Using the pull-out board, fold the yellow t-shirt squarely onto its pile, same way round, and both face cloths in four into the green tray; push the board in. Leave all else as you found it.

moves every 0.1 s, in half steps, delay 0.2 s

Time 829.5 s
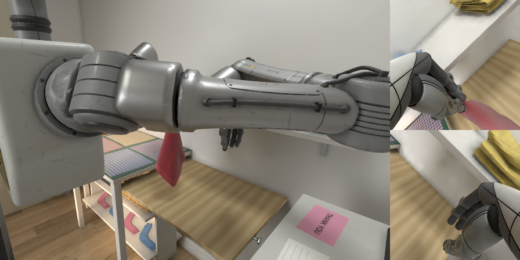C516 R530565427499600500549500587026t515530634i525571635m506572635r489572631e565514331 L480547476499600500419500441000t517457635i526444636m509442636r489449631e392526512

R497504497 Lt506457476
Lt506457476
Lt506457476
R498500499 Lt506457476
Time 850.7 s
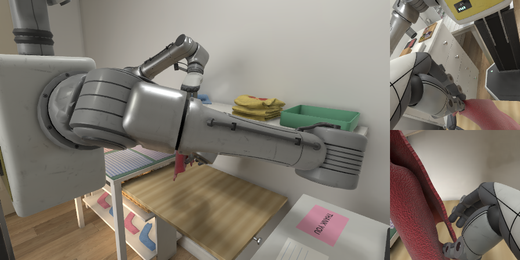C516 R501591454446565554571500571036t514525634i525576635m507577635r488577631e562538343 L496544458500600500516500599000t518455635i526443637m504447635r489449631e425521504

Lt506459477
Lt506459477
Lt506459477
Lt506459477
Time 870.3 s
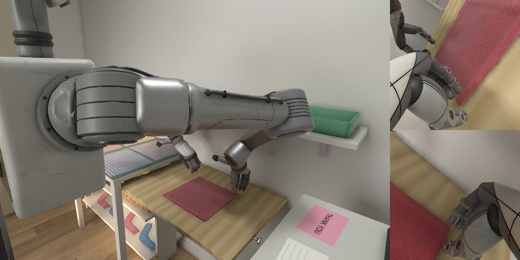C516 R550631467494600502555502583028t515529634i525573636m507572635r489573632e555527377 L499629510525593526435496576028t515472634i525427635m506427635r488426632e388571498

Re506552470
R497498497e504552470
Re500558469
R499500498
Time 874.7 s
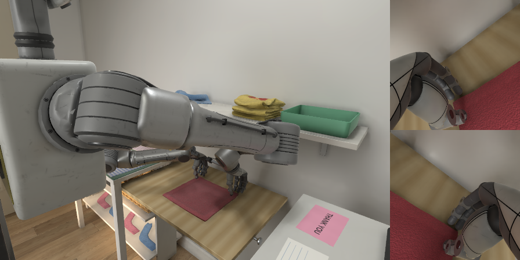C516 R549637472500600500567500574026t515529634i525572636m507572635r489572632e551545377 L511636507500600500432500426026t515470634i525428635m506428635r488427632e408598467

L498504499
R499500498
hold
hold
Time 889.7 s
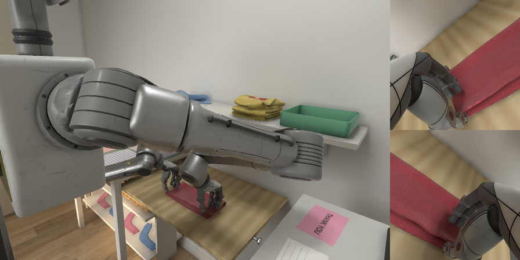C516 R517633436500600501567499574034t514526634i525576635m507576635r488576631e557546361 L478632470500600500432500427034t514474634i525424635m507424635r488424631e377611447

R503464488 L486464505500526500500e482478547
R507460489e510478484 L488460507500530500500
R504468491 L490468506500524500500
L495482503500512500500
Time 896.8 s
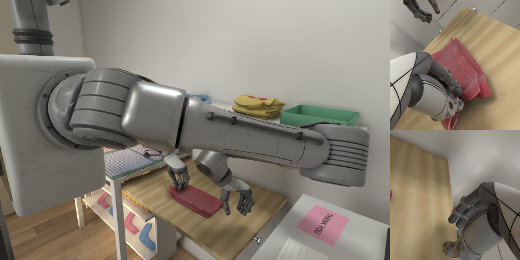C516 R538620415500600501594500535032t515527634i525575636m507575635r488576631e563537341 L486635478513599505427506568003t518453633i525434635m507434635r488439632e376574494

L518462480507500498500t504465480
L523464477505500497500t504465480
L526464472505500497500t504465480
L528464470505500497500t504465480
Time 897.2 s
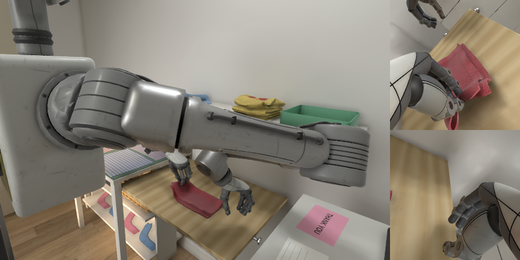C516 R538620415500600501594500535032t515527634i525575636m507575635r488576631e563537341 L489626475515598511426504567003t518454633i525434635m506434635r488439632e378574495

L528464470506500500500t504465480
L528466470504500499500t505465480
L528470470504500499500t505465480
L530478473t505465480
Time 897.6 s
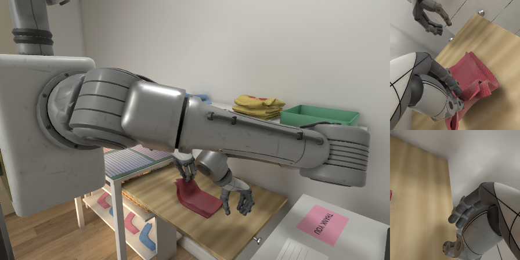C516 R538620415500600501594500535032t515527634i525575636m507575635r488576631e563537341 L495619470516598515426502567003t518454633i525434635m506434635r488439632e384574495

L530490473t505465480
L530500473499498502500t505465480
L527512474497500503500t505465480
L527518474495500503500t505465480
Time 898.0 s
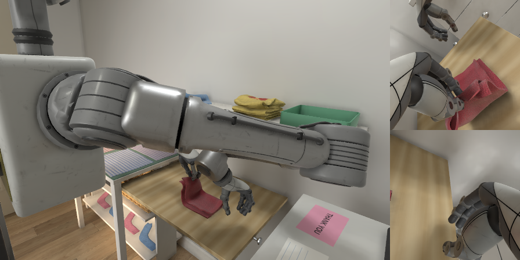C516 R538620415500600501594500535032t515527634i525575636m507575635r488576631e563537341 L502615464516597516426501567003t518454633i525434635m506434635r488439632e392575494

L527520476495500503500t505465480
L527520476495500505500t505465480
L524522477495500505500t505465480
L522524479495500505500t505465480
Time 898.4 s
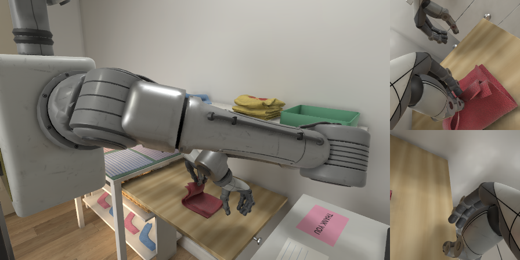C516 R538620415500600501594500535032t515527634i525575636m507575635r488576631e563537341 L508619459514598514426501567003t518454633i525434635m506434635r488439632e399577491

L522524481494500507500t505465480
L521522483494500507500t505465480
L511514488t505465480
Lt505465480
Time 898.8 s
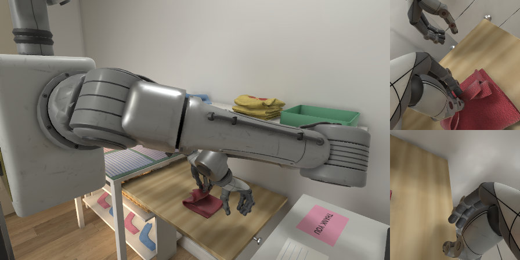C516 R538620415500600501594500535032t515527634i525575636m507575635r488576631e563537341 L513624454509599510426500567003t518454633i525434635m506434635r488439632e406578488

Lt505465480
Lt505465480
Lt505465480
Lt505465480
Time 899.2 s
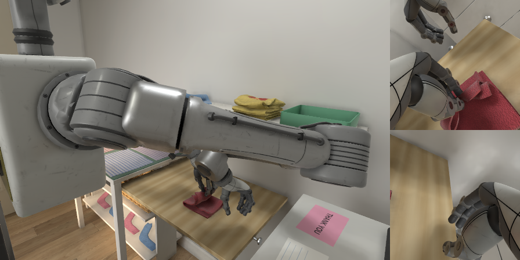C516 R538620415500600501594500535032t515527634i525575636m507575635r488576631e563537341 L515626453507599508426500567003t518454633i525434635m506434635r488439632e409579487

L498498501t505465480
Lt505465480
Lt505465480
Lt505465480
Lt505465480
Lt505465480
R499498498500498500500 L503502497501500502500t505465480
R500498494500496500500 L508510492505498505500t505465480
R500498492500494500500 L512514487508498508500t505465480
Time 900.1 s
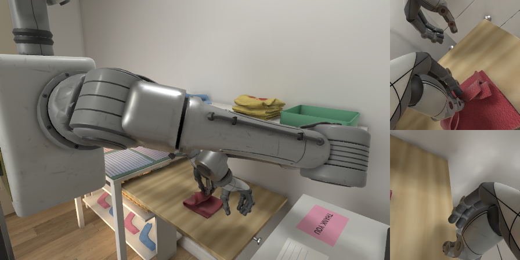C516 R538620415500600501594500535032t515527634i525575636m507575635r488576631e563537341 L514626453508599508426500567003t518454633i525434635m506434635r488439632e409579487

R501498490500494500500 L514516485510498511500t505465480
R501498490500494500500 L514514485512498511500t505465480
R501500490500494500500 L512514487512498511500t505465480r500501500
R501500490500494500500 L509512488510498511500t505465480
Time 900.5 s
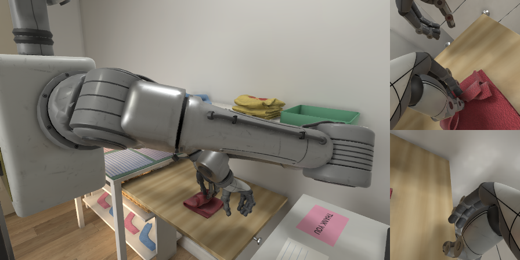C516 R539620414500600501592500538032t515527634i525575636m507575635r488576631e563536339 L517629451502599513425493566003t518454633i525434635m506434635r488439632e414579485

R501498490501494498500 L509512488510500511500t505464480
R500496492501494498500 L509510490508500508500t504469483i498519493m500511496r500499500
R500498492500494500500 Lt501487493i499508497m500503498r500494500
R500498492500494500500 L501500496t498510500i500495500m501494500r500488500
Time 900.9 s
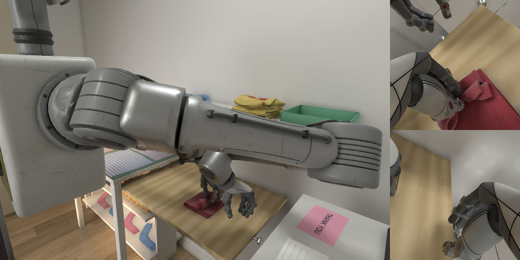C516 R539620412500600501591500543032t515527634i525575636m507575635r488576631e563535336 L519632449494598520426482565003t518454634i525435635m506435635r488439632e422578482

R500498492500494500500 L501498496t497518501i500491501m501491500r500488500
R500498492500494500500 L502498494t497519501i500490501m500491500
R501498490500494500500 L503498495501500498500t498512500m500496500
R501498490500494500500 L504498493t499503500i500499500
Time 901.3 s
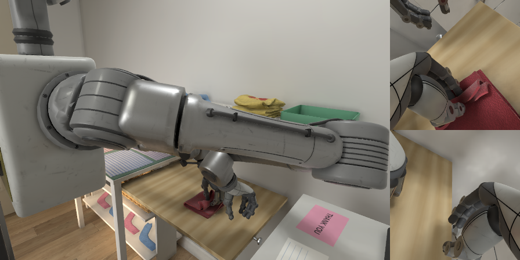C516 R540620410500600501589500546032t515527634i525575636m507575635r488576631e564533333 L520633448492597522426479564017t516463634i525430635m507429635r488428632e424578480

R501498490500494500500 L504500493
L504500493
R499498498 L506498493t500499500
L506498493502500499500
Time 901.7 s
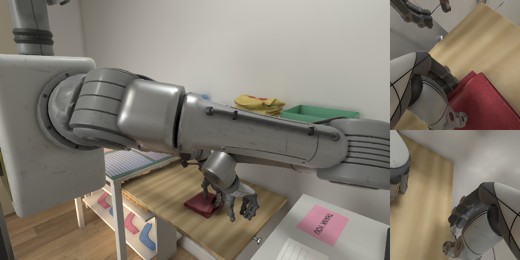C516 R540620408500600501586500550032t515527634i525575636m507575635r488576631e564532330 L521633447492597522426480564033t515474634i525425636m507425635r488425632e425578479

L504500493
L504500491501500498500
L504498491499500498500
L506498491499500496500
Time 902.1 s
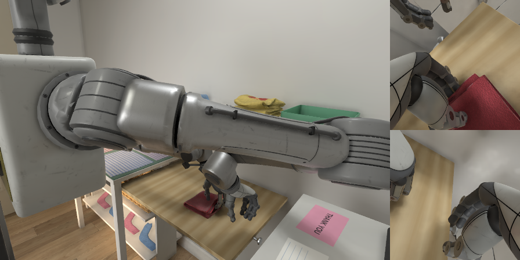C516 R541620408500600501586500551032t515527634i525575636m507575635r488576631e564532330 L523633445493597523426479564032t515473634i525425636m507425635r488425632e427578478

R496498499 L506498491497500495500
L507498489496500493500
L509496490496502493500
L509494490496502491500
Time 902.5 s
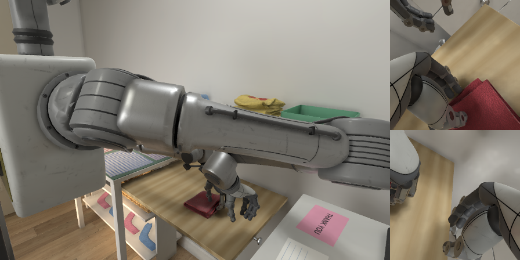C516 R541620408500600501586500551032t515527634i525575636m507575635r488576631e564532330 L525633443495597522426482564032t515473634i525425636m507425635r488425632e427579477

L507490489494502490500
L501484490495502488500
L496474493495502486500
L493466496498502485500
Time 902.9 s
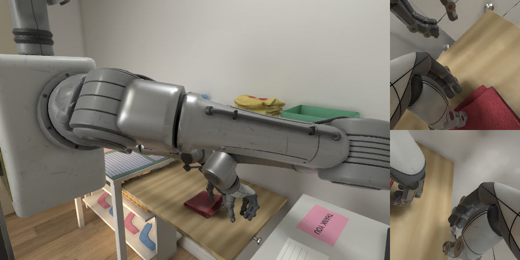C516 R540620408500600501586500551032t515527634i525575636m507575635r488576631e564532330 L527632441501598518425488565032t515473634i525426636m507425635r488425632e426580476

L490460497498502483500
L492466498498502485500
L494482500
hold
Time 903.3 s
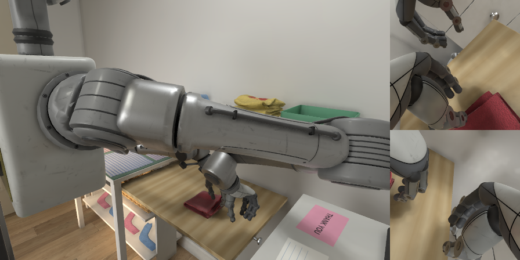C516 R540620408500600501586500551032t515527634i525575636m507575635r488576631e564532330 L527626440512598516426498567032t515473634i525426636m507425635r488425632e422582478

hold
R495496505500504500500 L478490515500494500500
R491494510500508500500 L455480530499488498500m500501500
R486492515500512500500 L444476539497486497500
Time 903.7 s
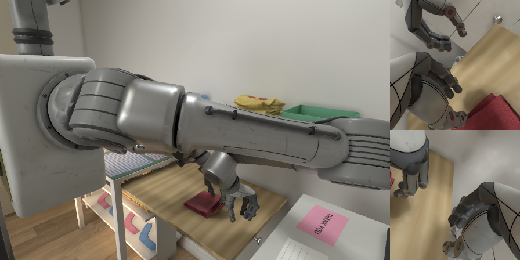C516 R540620408500600501586500551032t515527634i525575636m507575635r488576631e564532330 L527624440515598515426501567032t515473634i525426636m507425635r488425632e420582479

R486492515498512499500 L444478539497486497500
R488494513499512498500 L446478540499484498500
R488494513501512498500 L447478538498484499500i500501500r500501500
R486494515500514500500 L447478538498484499500t500499500
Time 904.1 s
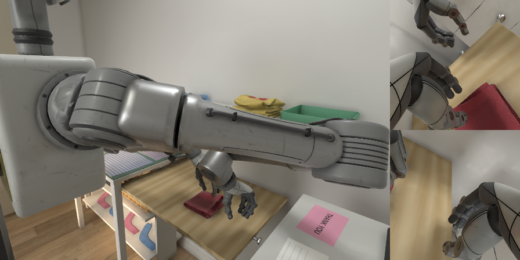C516 R539619410500600500590500544032t515527634i525575636m507575635r488576631e564534334 L517620447515598515420503560031t515473634i525426636m507426635r488425632e409583483

R485496519500514500500 L446476540499486498500
R484496523502516499500 L446478542499486498500
R482496528502518499500 L446478542497484497500
R479498532502520499500 L445480544496482499500
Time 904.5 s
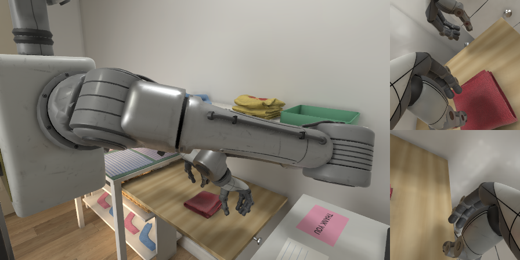C516 R536618413500600500593500535032t515527634i525575636m507575635r488576631e563537341 L506615455515598516414505551030t515473634i525426636m507426635r488426632e396583486

R477500533502522499500 L442480547498482499500
R476500535502524499500e485514564 L443480551499482498500
R476498535502524499500e484502570 L443480551497482497500
R478496536503522497500e483494572 L443480551497482497500
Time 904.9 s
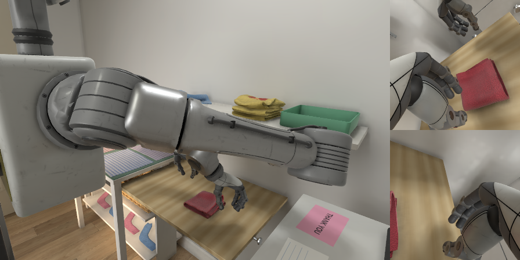C516 R533618420501600502598499522032t515527634i525575636m507575635r488576631e561542350 L495611465515598515409508540030t515472634i525426636m507426635r488426632e383582489

R477498533503522497500e481490572 L441480551499482498500
R479498534504522499500e478488569 L444480550499480498500
R479498534504522499500e477488566 L444478550499480498500e439484497
R479500534502522499500e475490566 L446480550497482497500e441484495
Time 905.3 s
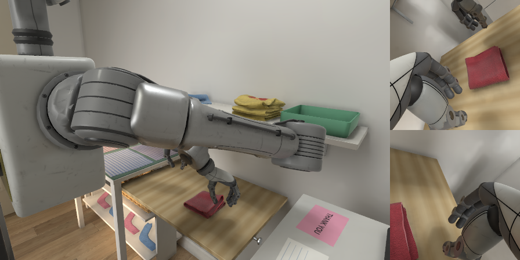C516 R528618428503600504600497505032t515527634i525575636m507575635r488576631e557541365 L483607476515598515404511527030t515472634i525426636m507426635r488426632e368579490

R478498536502522499500e473488563 L446482548496484499500
R479498534502522499500e469488562 L449482547498484499500
R477502533502524499500e467488562 L454484542498486499500
R477506531501524498500e464492561 L457486538498488499500
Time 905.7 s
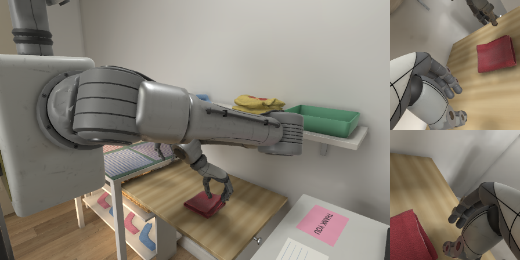C516 R524618435505600506599496489032t515527634i525575636m507575635r488576631e552539378 L472603486515598515402513514030t515472634i525426636m507426635r488426632e355575489

R477506533501524496500e459492562 L459486539498488499500
R477510531499524498500e455494561 L459484537498488499500
R477512531499524498500e454494558 L459486537498488501500
R475514531499524498500e453498554 L459486537498488501500
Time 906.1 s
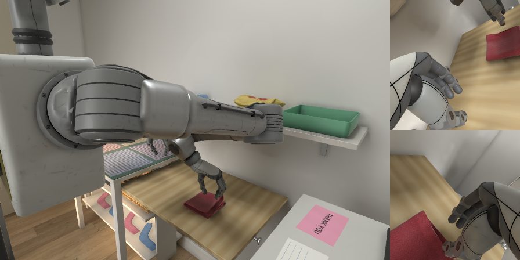C516 R520620442508600506596494472032t515527634i525575636m507575635r488576631e545537391 L463600495515598514401514505030t515472634i525426636m507426635r488426632e345570488

R475512531499524498500e449500553 L459486537498488499500
R475512531499524498500e448500551 L457486537498488499500
R477512531499524496500e447500546 L462486536498490499500
R477512531499524496500 L476492523
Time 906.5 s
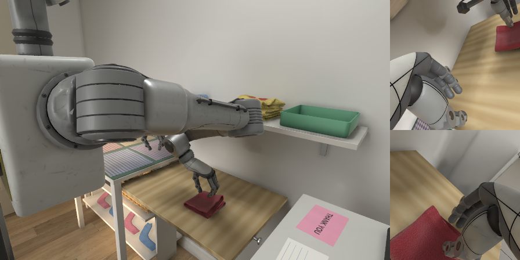C516 R515623449510599502589492455032t515527634i525575636m507575635r488576631e535536402 L454598504513598513401514496030t515472634i525426636m507426635r488426632e336564488

R477512531499522498500 L492496506500498500500
R478514527499520498500 L499498498
R482516522499518498500e449516530
R486518515499514498500e454510525
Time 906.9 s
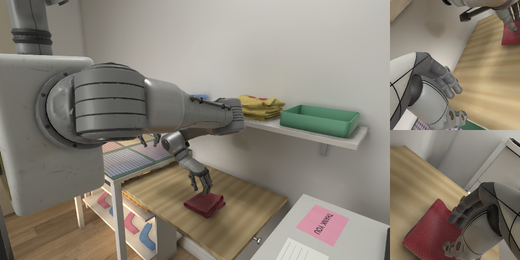C516 R510625456513599499580489441032t515527634i525575636m507575635r488576631e524538411 L449596509513598513401514491030t515472634i525426636m507426635r488426632e332559487

R491516510499508496500e462512519
R497510503e479508509
Re493504502
R501498498502500501500
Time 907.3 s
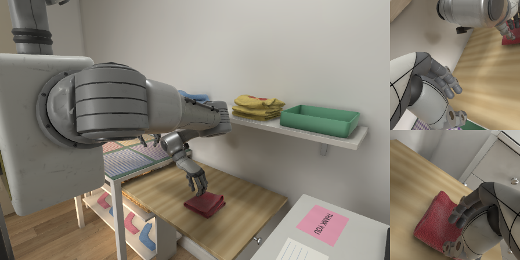C516 R507629461515599496573486433032t515527634i525575636m507575635r488576631e515541416 L449596509513598513401514491030t515472634i525426636m507426635r488426632e331559487

hold
hold
hold
L501498496
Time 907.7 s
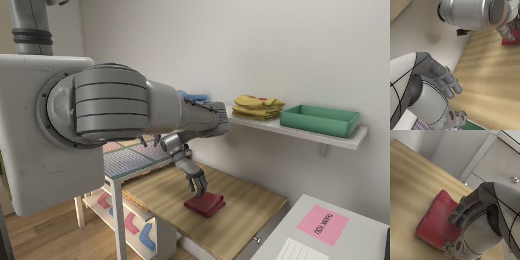C516 R507630461515599496573486433032t515527634i525575636m507575635r488576631e515541416 L449596509513598513401514491030t515472634i525426636m507426635r488426632e332559487

hold
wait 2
R499506496
R499512496
R499516496
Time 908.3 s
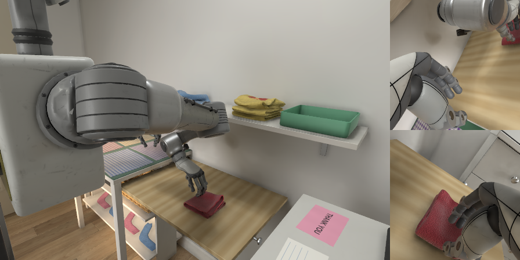C516 R507630461515599496573486433032t515527634i525575636m507575635r488576631e515541416 L449596509513598513401514491030t515472634i525426636m507426635r488426632e332560487

R502516494
R500516494
R499516496
R499516496
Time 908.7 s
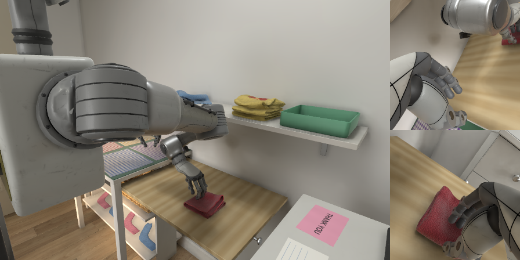C516 R507633460515599496573486433032t515527634i525575636m507575635r488576631e514543416 L449596509513598513401514491030t515472634i525426636m507426635r488426632e332560487

R501514496
R501508496
hold
Rm500500501
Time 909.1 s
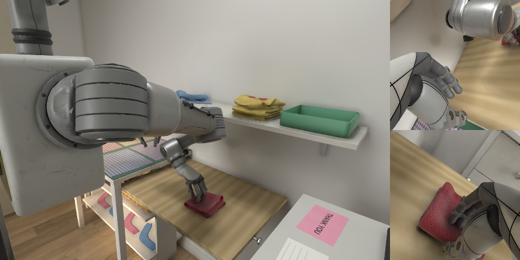C516 R507636460515599496573486433032t515527634i525575636m507575635r488575631e513546416 L449596509513598513401514491030t515472634i525426636m507426635r488426632e332560487

hold
R499502496
R499504496
R499506496
R499506498t500501500i500498500m500498500r500498500
Rt501505500i500495500m500495500r500495500
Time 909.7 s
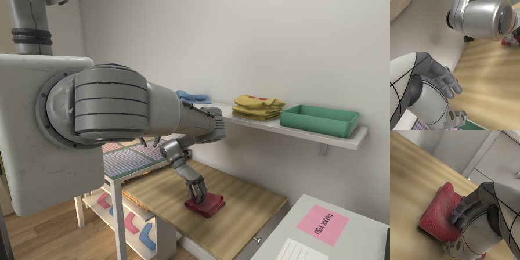C516 R507637460516599496573486433032t515527634i525575635m507575635r489575631e512546416 L449596509513598513401514491030t515472634i525426636m507426635r488426632e332560487

Ri500495500
Rt501504500i500494500m500495500r500495500
Rt501504500i500494500m500495500r500495500
Ri500493499m500495500r500495500
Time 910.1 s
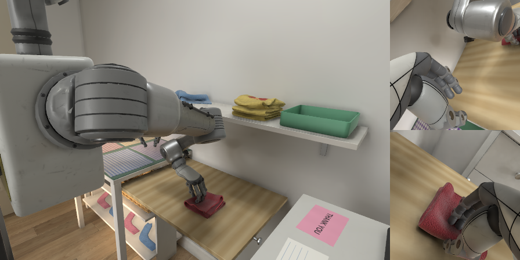C516 R507637460516599496573485433025t515531634i525572636m507572635r489571631e512546416 L449596509513598513401514491030t515472634i525426636m507426635r488426632e332560487

Rt501504500i500492499m499500500r500494500
Rt501505500i500497499r500494500
Rt501505500m500501500r500494499
R499506498t501506499r500493499
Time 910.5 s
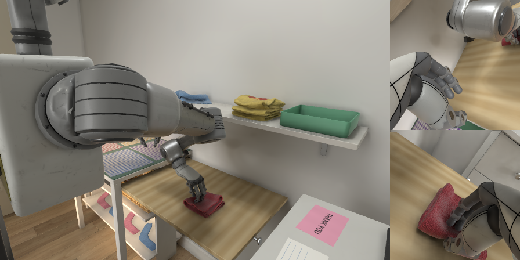C516 R507637460516599495573485433020t516533635i525568636m507570635r489567632e512546416 L449596509513598513401514491030t515472634i525426636m507426635r488426632e332560487

Rt501507499r500498499
Rt502516495i498490497m500497499r500498499
Rt503530488i497482494m500492498
Rt505538480i497476490m499489495r500493497
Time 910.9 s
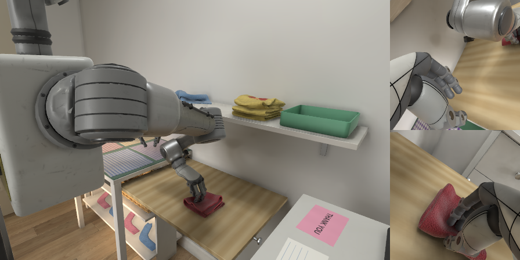C516 R507637460516599496573485433018t516536635i525569636m507570635r489564632e512546416 L449596509513598513401514491030t515472634i525426636m507426635r488426632e332560487

Rt503531483m499489496
Rt503530484r500495498
Rt503529484
Rt503530483i496478491
Rt503530483m500489496
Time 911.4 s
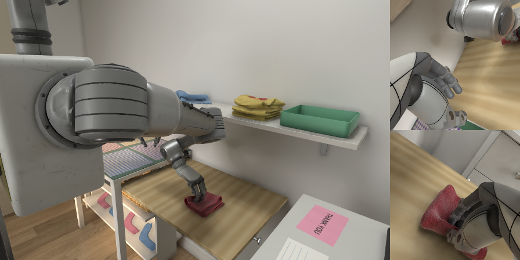C516 R507637460516599496573485433004t518546632i526565635m506568634r489561630e512546416 L449596509513598513401514491030t515472634i525426636m507426635r488426632e332560487

Rt503530484
R497506497t503530483
R497504497t503530483i497477490
R500490494503500503500t503530483
R501474488507498504500t503530483
R504462485508496502500t503531483
R506456485508496502500t503531483
